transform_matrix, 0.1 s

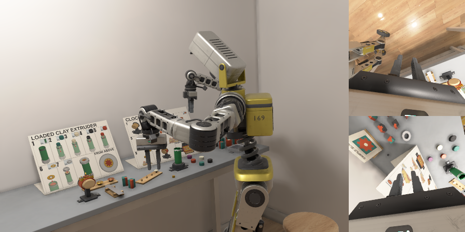R 312 -462 255, 7 -2 -100, -40 92 -5, 23. L 341 331 193, 0 0 -100, 99 13 0, 25. Base. Camera -20 1566 645, 21 -96 -20, -98 -19 -8
right matrix: -0.915 -0.397 0.070 0.312 -0.399 0.917 -0.019 -0.462 -0.057 -0.045 -0.997 0.255; gripper: 0.023
left matrix: -0.126 0.992 -0.001 0.341 0.992 0.126 -0.001 0.331 -0.001 -0.001 -1.000 0.193; gripper: 0.025
base: 0.000 0.000 0.000

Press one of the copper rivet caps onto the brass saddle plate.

right matrix: -0.965 -0.255 0.056 0.307 -0.256 0.967 -0.016 -0.477 -0.050 -0.029 -0.998 0.254
left matrix: -0.126 0.992 -0.003 0.340 0.992 0.126 -0.001 0.331 -0.001 -0.003 -1.000 0.192
